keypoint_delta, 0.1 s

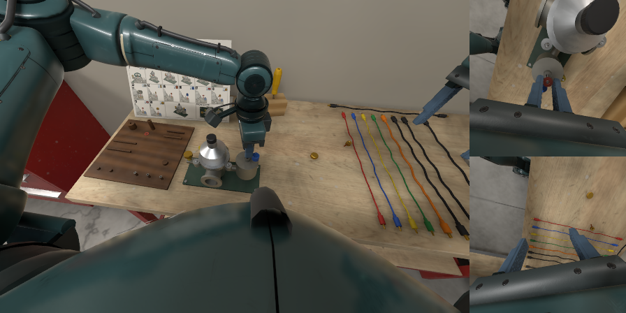R 364 215 212, 0 100 -1, -32 1 95, 75. L 36 366 300, 1 100 0, -11 0 99, 17. Base. Head 8 53. Camera 1316, 0 80 60, 100 0 0

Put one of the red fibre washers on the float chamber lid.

R500500500 L500516500500500495500500504 B500500500
